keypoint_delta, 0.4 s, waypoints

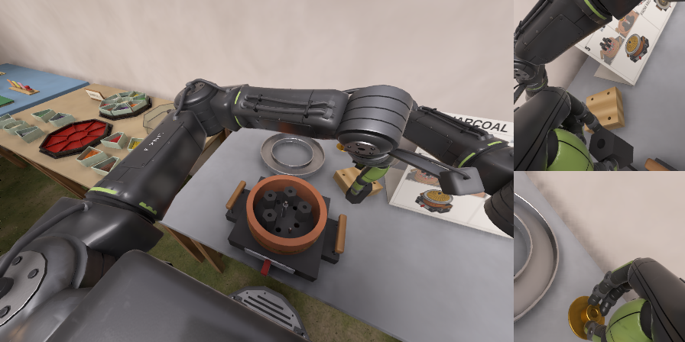R 340 425 516, -2 100 4, 1 -4 100, 13, tips 15 33 124, 24 63 125, 6 59 124, -10 43 56, -22 41 51. L 235 309 232, 2 100 2, -82 3 -57, 18, tips 15 -23 124, 15 -68 126, 7 -44 66, -10 -42 59, -21 -40 53. Base. Head 23 48. Camera 514, -1 75 66, 100 1 0

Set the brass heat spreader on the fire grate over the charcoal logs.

R492496498502499513502500487t501512496i498491497m500495497r500500500l500500501 L491497498515500509490501492t501489498i502511497m500500500r500499500l500500500 B438580500 E500500
